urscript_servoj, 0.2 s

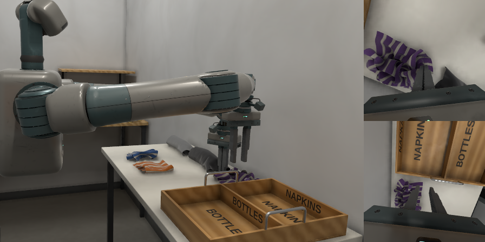R joints 100 24 -96 77 -81 90 -38, 704 -139 133, 0 0 -100, -100 0 0, 33. L joints 89 8 -97 55 93 -84 -98, 753 48 17, 0 0 -100, -58 82 0, 2. Torso joints 604. Base. Camera 49 -1138 445, 39 91 -16, 92 -39 4
servoj([1.7426, 0.4216, -1.6734, 1.3392, -1.4127, 1.5720, -0.6635]) # right
rq_move(189) # right
servoj([1.5573, 0.1469, -1.6872, 0.9670, 1.6269, -1.4664, -1.7080]) # left
rq_move(250) # left
set_torso([0.604])
set_base([0.000, 0.000, 0.0000])

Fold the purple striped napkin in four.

servoj([1.5571, 0.1379, -1.6871, 0.9520, 1.6278, -1.4674, -1.7131]) # left
rq_move(244) # left
set_base([0.000, 0.000, 0.0001])
